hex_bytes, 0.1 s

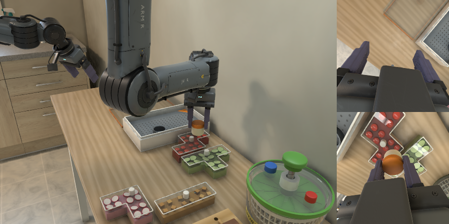R 100 451 818, 0 100 0, 99 0 -16, 41. L -315 350 1008, 27 87 42, 84 0 -54, 94. Base. Camera 575, 0 45 90, 100 0 0

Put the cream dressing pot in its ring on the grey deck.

8A76D68097F67FB735A07800800800800800800000800800800
